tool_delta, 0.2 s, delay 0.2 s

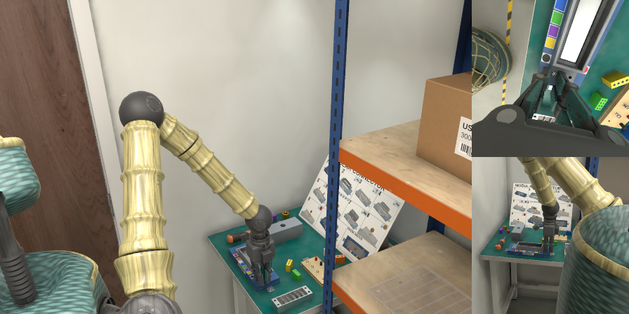R 33 962 1100, 2 100 1, 90 -2 43, 13. Camera 1009, -2 43 90, 100 6 0

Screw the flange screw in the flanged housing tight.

R503508499501500500499
